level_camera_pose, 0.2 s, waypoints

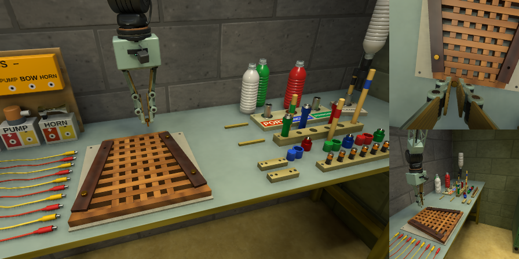R -162 331 672, 1 100 2, -96 1 -28, 12. Base. Camera 429, -1 50 87, 100 2 0
R460583418501600502404501472012 B500500500

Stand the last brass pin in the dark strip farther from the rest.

R448582410500600500404500472000
